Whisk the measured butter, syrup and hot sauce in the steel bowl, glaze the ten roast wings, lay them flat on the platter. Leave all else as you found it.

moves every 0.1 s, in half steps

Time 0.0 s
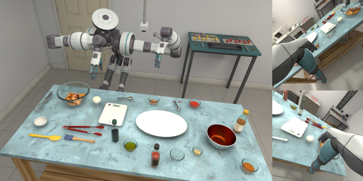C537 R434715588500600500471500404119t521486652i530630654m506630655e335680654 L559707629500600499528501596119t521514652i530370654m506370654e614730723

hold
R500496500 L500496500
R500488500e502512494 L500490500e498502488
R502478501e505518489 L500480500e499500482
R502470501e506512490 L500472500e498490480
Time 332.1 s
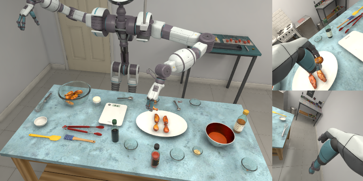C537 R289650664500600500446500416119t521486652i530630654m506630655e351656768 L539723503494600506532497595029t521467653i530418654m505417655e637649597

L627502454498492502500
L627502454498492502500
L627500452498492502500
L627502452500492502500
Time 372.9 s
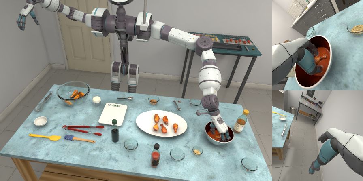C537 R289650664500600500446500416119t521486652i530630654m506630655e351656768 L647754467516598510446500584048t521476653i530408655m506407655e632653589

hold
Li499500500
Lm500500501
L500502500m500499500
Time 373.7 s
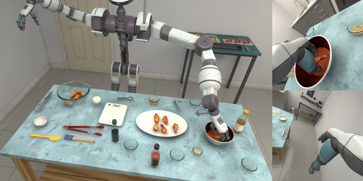C537 R289650664500600500446500416119t521486652i530630654m506630655e351656768 L647754467516598510446500584039t522472653i530413655m506412654e632653589

L500502500i500505500m500505500
Lt500497500i500505500m500505500
Lt500497500i500505500m500505500
Lt499500500i500505500m500501500
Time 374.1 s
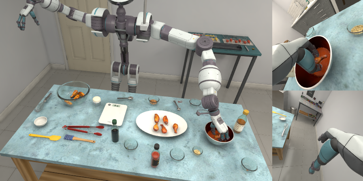C537 R289650664500600500446500416119t521486652i530630654m506630655e351656768 L647754467516598510446500584031t522469653i530418655m506417655e632653589

L505502491t500501500i500506500m500499500
L515500478t500497499i500503499m500502499
L501500496t501492499i500503499m500503499
L475500538t501489498i500504498m500504499
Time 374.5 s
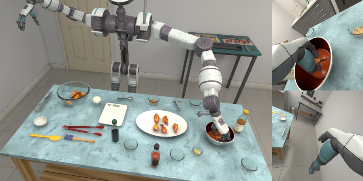C537 R289650664500600500446500416119t521486652i530630654m506630655e351656768 L647754466516598510446500584028t522468653i530422654m506417654e631653587

L484500531i500504499e515488522
L524498470t500493499i500503499
L523498462t500492498i500504499
L481504521t500491498m500504499
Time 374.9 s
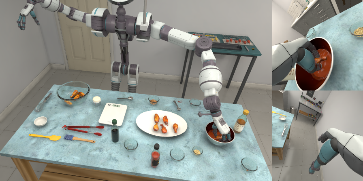C537 R289650664500600500446500416119t521486652i530630654m506630655e351656769 L648754465516598511447500584027t522467653i530422654m506418654e630653586

L478504533i500505499
L519498479t500492499i500504499
L526500468i500505499m501505499
L486502516
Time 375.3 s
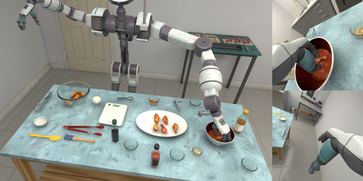C537 R290650665500600500446500416119t521486652i530630654m506630655e351656769 L648754465516598510446500584027t522467653i530422654m506418655e630653586

L472504542495498509500t500490498
L492498515487498520500t500493499i499504499
L513498490480500531500t500492498m500505499
L508498487477500538500t500491498i500505499
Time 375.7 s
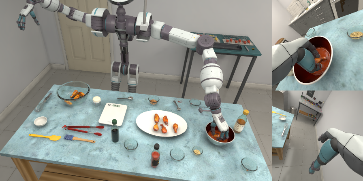C537 R289650665500600500446500416119t521486652i530630654m506630655e351656768 L646754467502600501446500584026t522467653i530423654m506418655e635653593

L501500494475500540500t500491498i500504499
L495500495475500540500i500505499
L495500497480500531500t500490498m500506499
L496500499488500518500
